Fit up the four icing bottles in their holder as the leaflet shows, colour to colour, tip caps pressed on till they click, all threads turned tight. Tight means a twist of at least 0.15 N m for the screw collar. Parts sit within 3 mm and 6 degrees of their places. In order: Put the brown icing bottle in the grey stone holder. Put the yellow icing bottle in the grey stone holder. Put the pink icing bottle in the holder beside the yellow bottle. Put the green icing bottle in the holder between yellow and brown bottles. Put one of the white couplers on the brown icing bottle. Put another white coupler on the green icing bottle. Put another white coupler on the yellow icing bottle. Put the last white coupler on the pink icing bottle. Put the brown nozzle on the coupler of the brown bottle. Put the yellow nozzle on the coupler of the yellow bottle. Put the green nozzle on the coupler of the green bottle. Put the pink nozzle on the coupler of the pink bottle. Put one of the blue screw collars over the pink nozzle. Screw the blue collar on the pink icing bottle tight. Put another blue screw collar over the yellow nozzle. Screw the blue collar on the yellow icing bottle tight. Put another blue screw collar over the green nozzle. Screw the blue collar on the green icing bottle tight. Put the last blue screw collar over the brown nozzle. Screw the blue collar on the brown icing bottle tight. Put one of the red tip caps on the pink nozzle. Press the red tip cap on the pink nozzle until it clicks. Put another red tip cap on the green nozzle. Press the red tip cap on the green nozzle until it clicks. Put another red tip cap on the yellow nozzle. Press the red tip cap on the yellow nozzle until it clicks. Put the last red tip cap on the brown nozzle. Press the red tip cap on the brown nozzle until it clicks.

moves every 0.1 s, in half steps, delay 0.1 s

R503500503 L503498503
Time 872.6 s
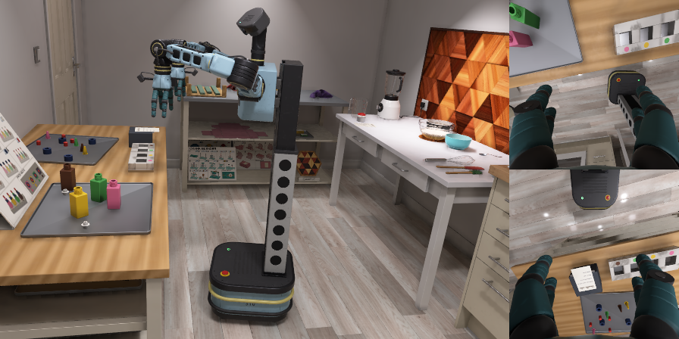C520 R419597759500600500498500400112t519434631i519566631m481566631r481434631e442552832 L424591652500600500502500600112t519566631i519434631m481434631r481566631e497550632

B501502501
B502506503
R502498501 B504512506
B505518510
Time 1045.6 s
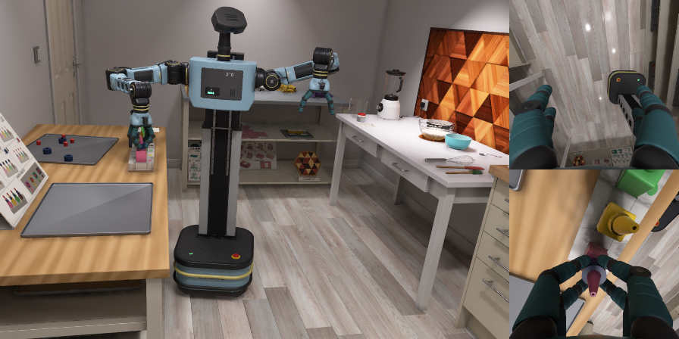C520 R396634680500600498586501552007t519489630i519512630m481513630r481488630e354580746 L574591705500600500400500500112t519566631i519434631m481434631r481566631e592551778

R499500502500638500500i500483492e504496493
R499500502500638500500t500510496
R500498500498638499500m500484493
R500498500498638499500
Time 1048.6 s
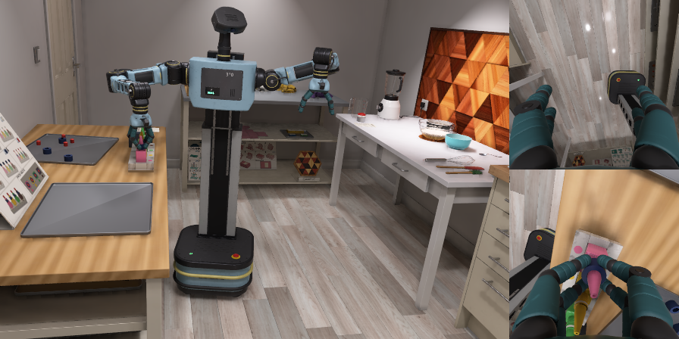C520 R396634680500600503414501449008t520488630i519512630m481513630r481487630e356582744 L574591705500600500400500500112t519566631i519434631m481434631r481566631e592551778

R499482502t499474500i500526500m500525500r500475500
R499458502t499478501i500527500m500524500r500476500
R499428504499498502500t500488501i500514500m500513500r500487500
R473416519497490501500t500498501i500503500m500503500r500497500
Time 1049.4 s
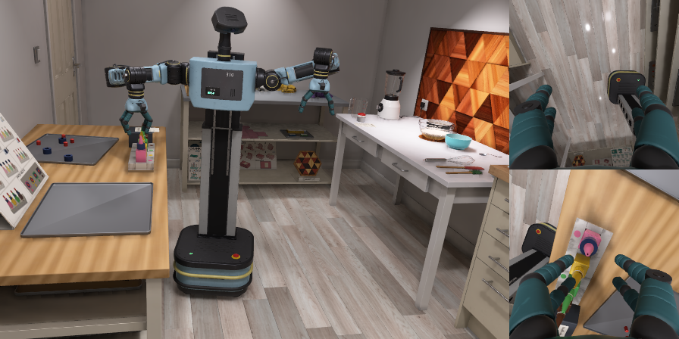C520 R389619685499600501419500442055t519465631i519536631m481536631r481464631e351578750 L574591705500600500400500500112t519566631i519434631m481434631r481566631e592551778

R360518589503440499500
R362530590503436499500
R364534589502432501500
R364538589500430500500
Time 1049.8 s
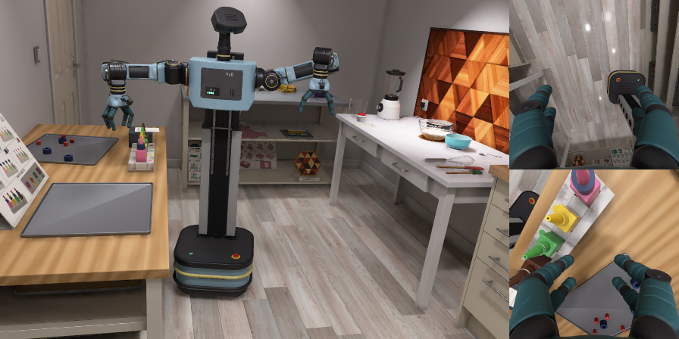C520 R366621699500600501442501419055t519465631i519536631m481535631r481464631e343575771 L573591705500600500400500500112t519566631i519434631m481434631r481566631e592551778

R364538589500428500500
R364540589500428500500e501482595
R364540589500428500500
R365540587500428500500
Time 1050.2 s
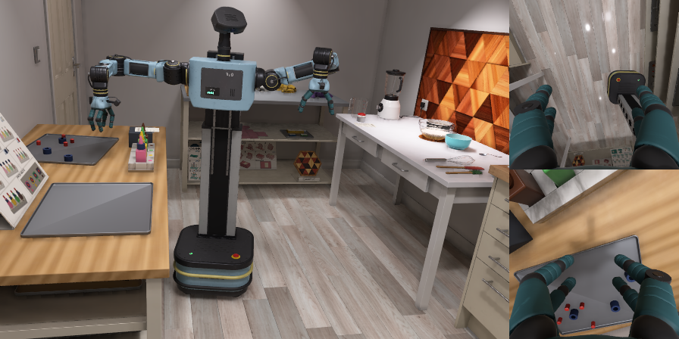C520 R344627713500600501478501402055t519465631i519536631m481535631r481464631e341571789 L573591705500600500400500500112t519566631i519434631m481434631r481566631e592551778

R364540589500428500500
R365540587499430502500
R367540587499432502500
R369538586499436502500
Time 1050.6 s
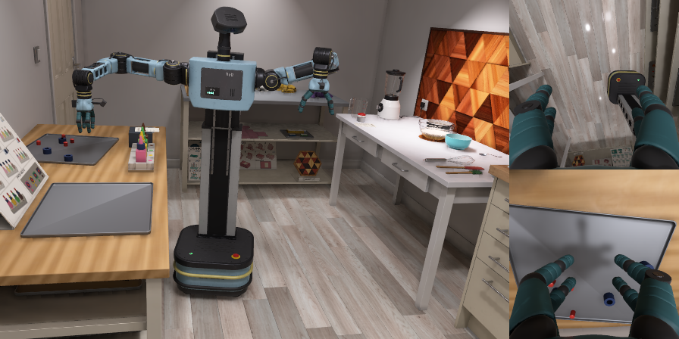C520 R322634727501600500518500402055t519465631i519536631m481535631r481464631e343569800 L573591705500600500400500500112t519566631i519434631m481434631r481566631e592551778

R374536583499442502500
R385534576499450502500
R397530566501460503500
R415528555501468503500
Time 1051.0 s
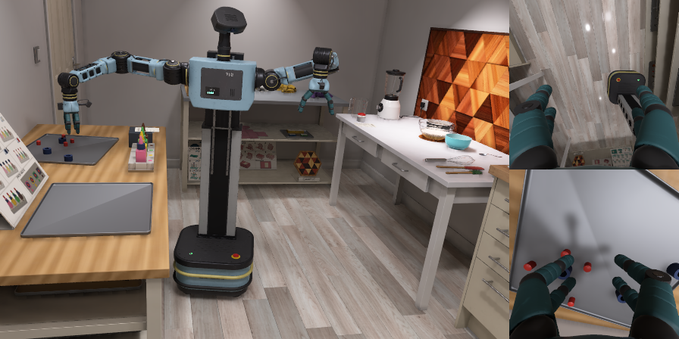C520 R301640741501600500550499414055t519465631i519536631m481535631r481464631e343568802 L573591705500600500400500500112t519566631i519434631m481434631r481566631e592550778

R431528543501476503500
R452528533499484502500
R469526519499490502500
R484518512
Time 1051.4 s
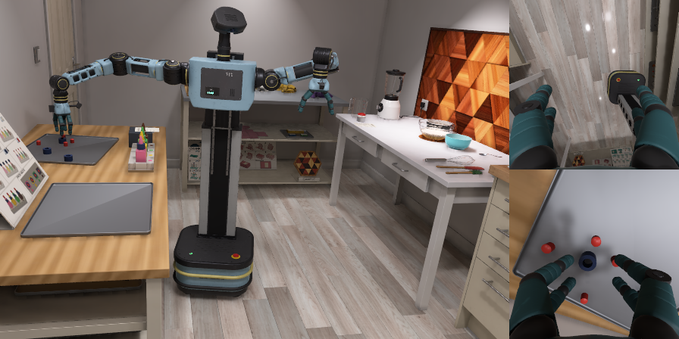C520 R288645749501600500563500423055t519465631i519536631m481535631r481464631e343570798 L573591705500600500400500500112t519566631i519434631m481434631r481566631e592550778

hold
hold
hold
hold
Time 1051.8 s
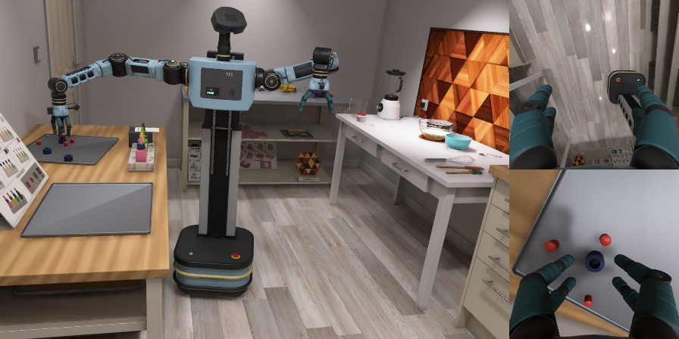C520 R286648750500600500565500424055t519465631i519536631m481535631r481464631e342571797 L573591705500600500400500500112t519566631i519434631m481434631r481566631e592550778

hold
hold
R504500501
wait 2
R502498501
hold
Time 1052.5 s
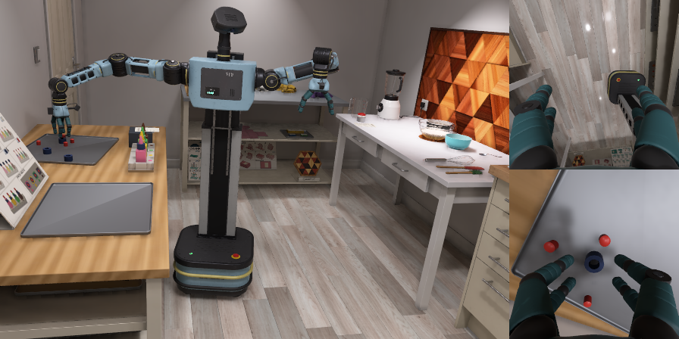C520 R286648750500600500565500424055t519465631i519536631m481535631r481464631e342571797 L573591705500600500400500500112t519566631i519434631m481434631r481566631e592550778

hold
R501514503t500502500i500498500m500498500r500502500
R501528503t500512500i500488500m500488500r500512500
R501538503
R501536503t500512500i500488500m500488500r500512500
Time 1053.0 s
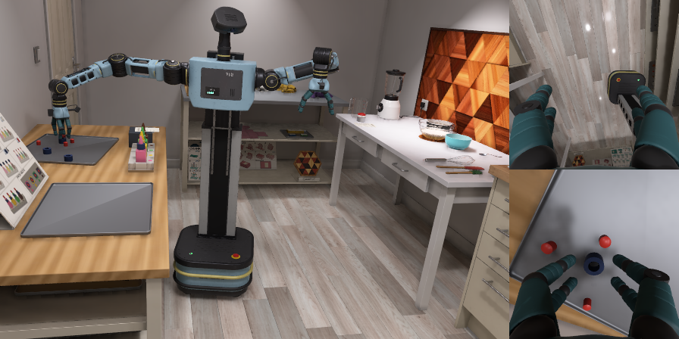C520 R286651750500600500565500424044t519471631i519531631m481530631r481469631e342571796 L573591705500600500400500500112t519566631i519434631m481434631r481566631e592550778

R501528503t500513500i500488500m500488500r500512500
R502518501t500512500i500488500m500488500r500511500
Rt500506500i500490500m500490500r500510500
Rt500504499i500495500m500495500r500505500
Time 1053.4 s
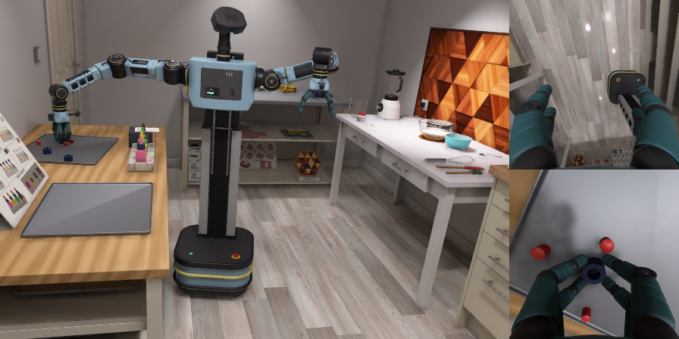C520 R286656750500600500565500424015t519485632i519517631m481517631r481483631e342572794 L573591705500600500400500500112t519566631i519434631m481434631r481566631e592550778

R501500503i500499500m500499500r500501500
Rt500506498i500495498m500494498r500505498
Rt500509497i500490495m500489495r500511495
R501496503t500507497i500491496r500510496
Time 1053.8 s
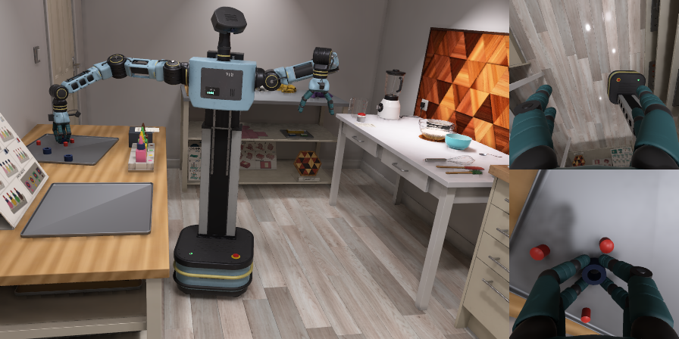C520 R286656750500600500565500424010t519488631i519513631m481515631r481485631e342572794 L573591705500600500400500500112t519566631i519434631m481434631r481566631e592550778

R506472500500498500500m500490496r500508497
R519446493500494500500e503492528
R552430477500482500500e509486545
R587430459500470500500t499505498i500493497m500490496r500509496e511486550
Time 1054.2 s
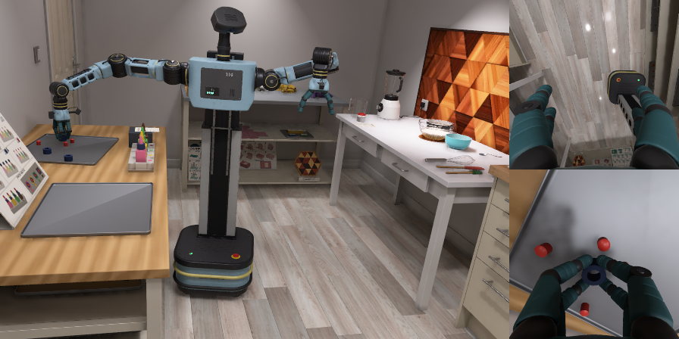C520 R288651749500600500566500425004t519491629i519511629m481514630r481486630e342572796 L573591705500600500400500500112t519566631i519434631m481434631r481566631e592550778

R620438442500456500500i500491496m500488495r500511495
R637444433500446500500t499506498i500490496m500487495r500512495
R647448428501438498500
R649450428501432498500
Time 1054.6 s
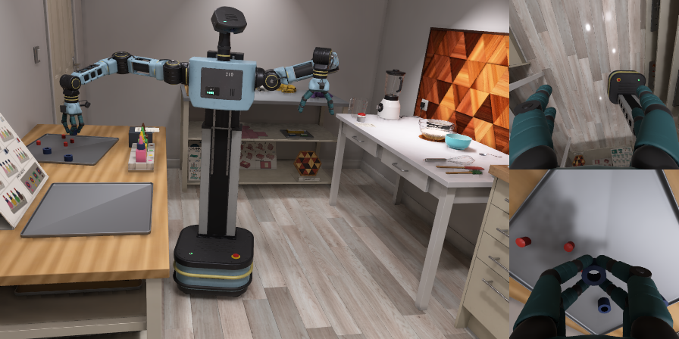C520 R306641740499600500582501443004t519491630i519511629m481513630r481487630e344569804 L573591705500600500400500500112t519566631i519434631m481434631r481566631e592550778

R649452428499428497500
R649452428499424497500
R651452429499422496500
R651452429501420496500
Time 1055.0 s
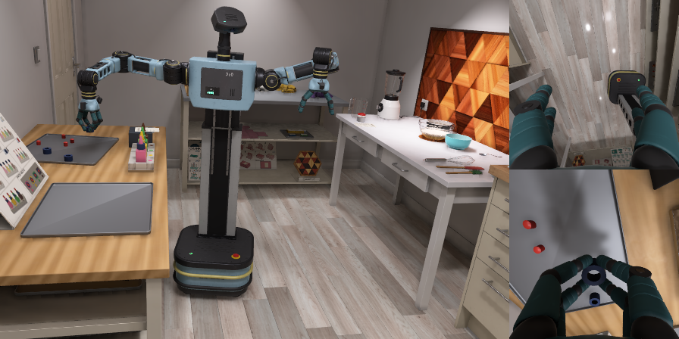C520 R330633728499600500598501480004t519491630i519511629m481513630r481487630e344568803 L573591705500600500400500500112t519566631i519434631m481434631r481566631e592550778

R651452429501420498500
R649452428501420498500
R649452428501422498500
R649452428501424498500
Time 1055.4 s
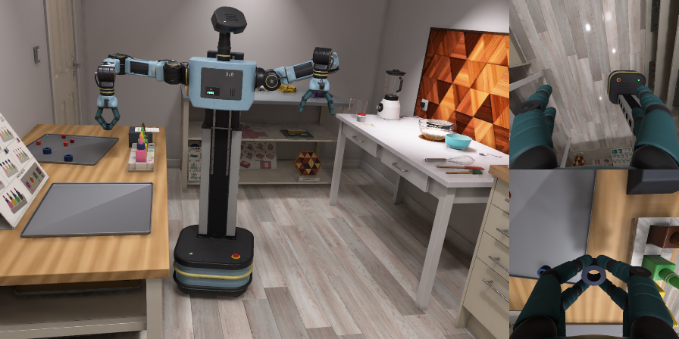C520 R355625715499600500597501525004t519491630i519511629m481513630r481487630e342570793 L573591705500600500400500500112t519566631i519434631m481434631r481566631e592550778

R644454431501430498500
R639460433499436497500
R627470440499446497500e526516380
R614480446499454497500e531508392
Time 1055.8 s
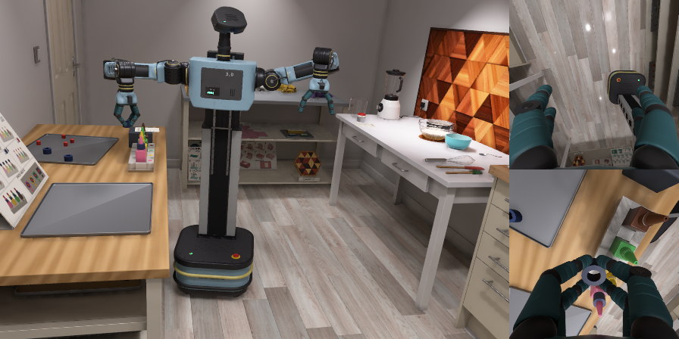C520 R378618704499600501580500560004t519491630i519511629m481513630r481487630e342574773 L573591705500600500400500500112t519566631i519434631m481434631r481566631e592550778

R596490455498466499500
R579498464498474499500
R554508475498482499500
R534514486t499504499i500495498m500492497r500507498
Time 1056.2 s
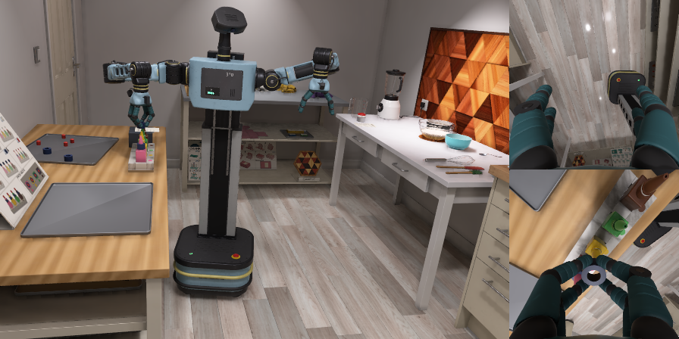C520 R394616696499600500566500575004t519491630i519511629m481513630r481487630e348576757 L574591705500600500400500500112t519566631i519434631m481434631r481566631e592551778

R516514495
hold
hold
hold
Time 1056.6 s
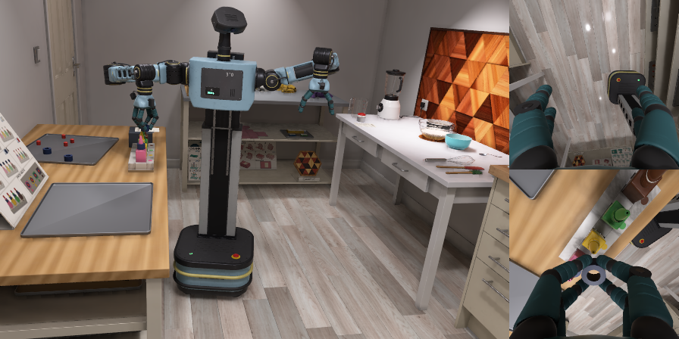C520 R397618694500600500564500577005t519490630i519511629m481513630r481486630e349576753 L574591705500600500400500500112t519566631i519434631m481434631r481566631e592551778

hold
hold
hold
R495500503
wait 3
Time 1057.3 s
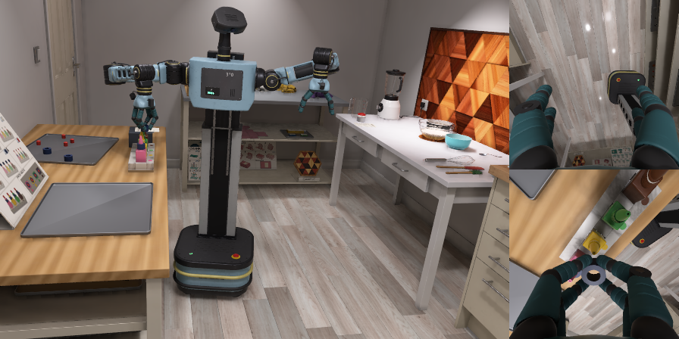C520 R397619694500600500564500577005t519490630i519511629m481513630r481486630e349577753 L574591705500600500400500500112t519566631i519434631m481434631r481566631e592551778

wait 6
R487502515
R476506524497500501500
R472508527
R481512519
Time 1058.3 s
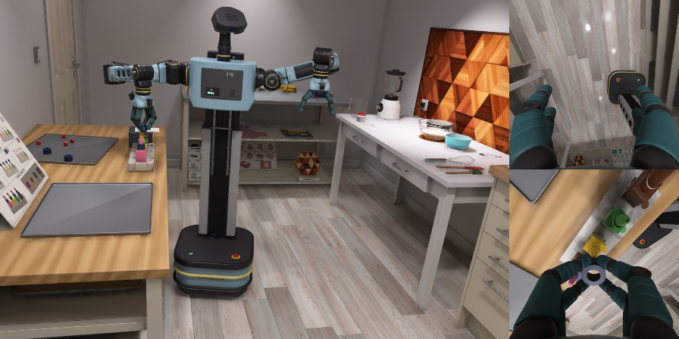C520 R394619696499600499564501577005t519490630i519511629m481513630r481486630e348576755 L574591705500600500400500500112t519566631i519434631m481434631r481566631e592551778

R490524511
R496538505
R499546502
R499546502
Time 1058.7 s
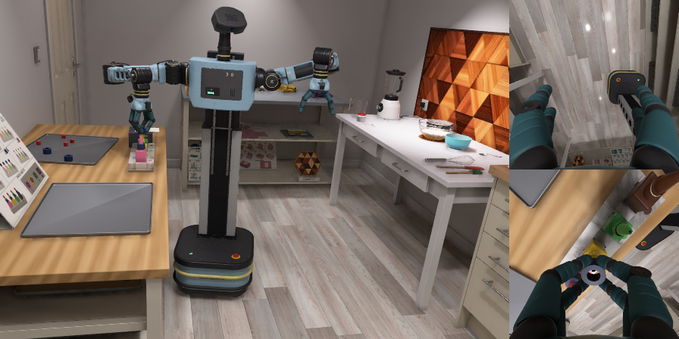C520 R393624698499600499564501577005t519490630i519511629m481513630r481486630e347577759 L574591705500600500400500500112t519566631i519434631m481434631r481566631e592551778

R499536502
R499528504
R499518502
R499514502
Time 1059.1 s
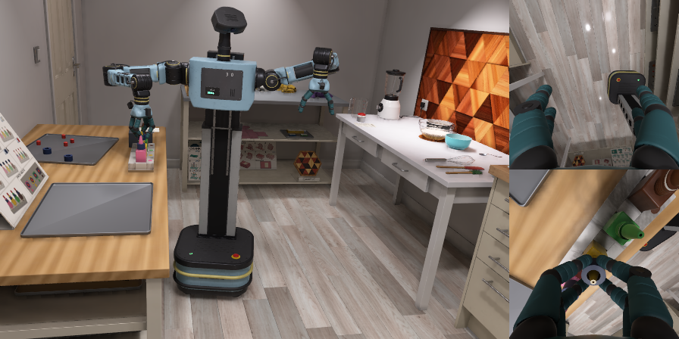C520 R393630698499600499564501577005t519490630i519511629m481513630r481486630e347578759 L574591705500600500400500500112t519566631i519434631m481434631r481566631e592551778

R499512502
R499510502
hold
hold
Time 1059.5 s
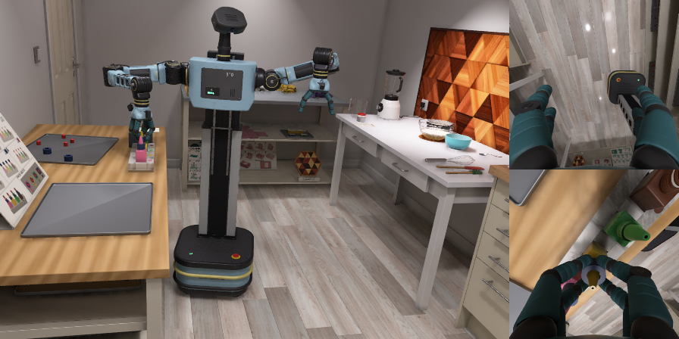C520 R393632698499600499564501577005t519490630i519511629m481513630r481487630e347579759 L574591705500600500400500500112t519566631i519434631m481434631r481566631e592551778

R499502502498526499500t499506498i500492497m500490496r500510496
R499502502498558499500t499507497i500491496m500488495r500511495
R499502502500598500500i500490496r500512495
R500502500500628500500
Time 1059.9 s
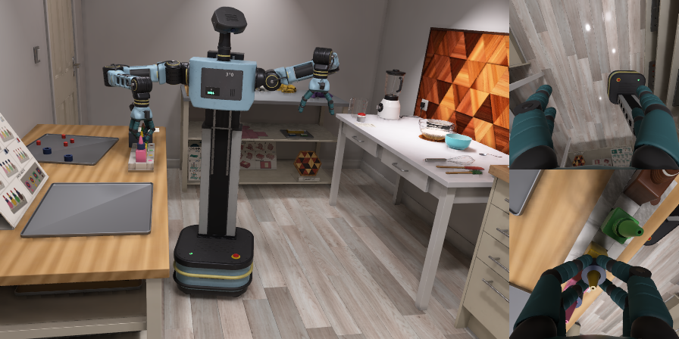C520 R393632698499600498576502565004t519491630i519511629m481513630r481487630e346579760 L574591705500600500400500500112t519566631i519434631m481434631r481566631e592551778

R500502500500646500500e502496492
R500502500500652500500
R499502502500654500500
R499502502500654500500
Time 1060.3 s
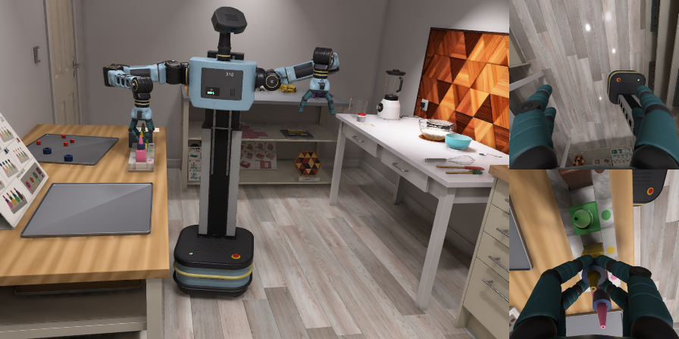C520 R393632698498600499600502490004t519491630i519511629m481513630r481487630e347579759 L574591705500600500400500500112t519566631i519434631m481434631r481566631e592551778

R499502502500654500500
R497502501500656500500
R497502501500656500500
R497502501500656500500
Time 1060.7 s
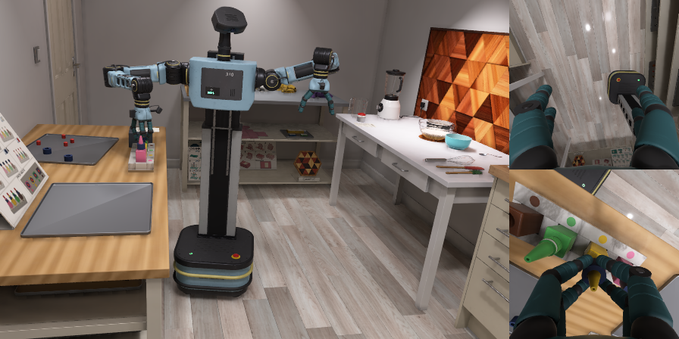C520 R393632698498600501556502417004t519491630i519511629m481513630r481487630e347580758 L574591705500600500400500500112t519566631i519434631m481434631r481566631e592551778

R499502502500654500500
R499502502500654500500e497496503
R499502502498654499500
R497502501498654499500
